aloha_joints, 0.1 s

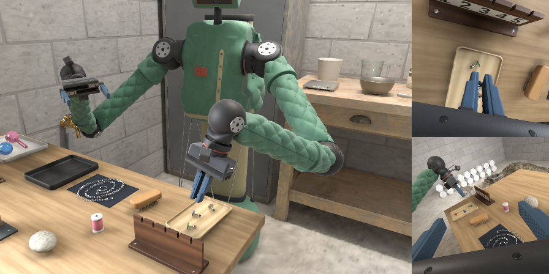R joints 24 41 -7 127 -103 56 -7, 712 -213 266, 59 78 -20, 79 -61 -7, 110. L joints 51 34 -34 95 -118 100 26, 874 226 100, 20 -27 -94, -24 -95 22, 8. Torso joints 532. Camera 1495 471 513, -88 -32 -36, -35 94 1
[0.891, 0.585, -0.601, 1.663, -2.059, 1.747, 0.457, 0.07, 0.426, 0.710, -0.119, 2.224, -1.798, 0.974, -0.128, 1.00, 0.532]

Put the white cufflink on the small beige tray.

[0.837, 0.617, -0.599, 1.705, -2.065, 1.715, 0.457, 0.06, 0.427, 0.709, -0.121, 2.222, -1.799, 0.974, -0.128, 1.00, 0.532]
